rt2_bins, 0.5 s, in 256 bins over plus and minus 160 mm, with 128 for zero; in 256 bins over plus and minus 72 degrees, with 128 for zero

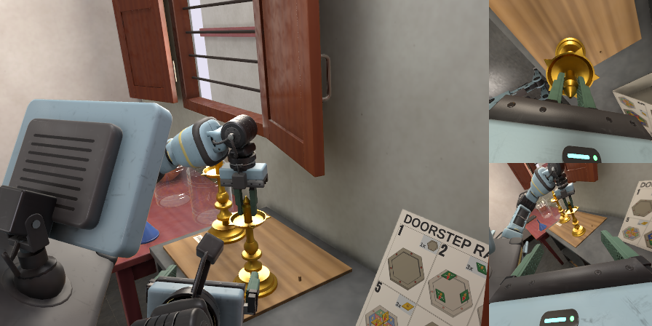R 405 -57 361, 20 94 -28, 96 -24 -11, 110. L 505 399 237, 0 1 -100, 91 -41 0, 24. Base. Camera 420 -587 718, 9 94 -34, 99 -12 -9

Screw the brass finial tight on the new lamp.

0 128 128 128 128 128 128 0 128 128 127 128 128 25 222 128 128 128
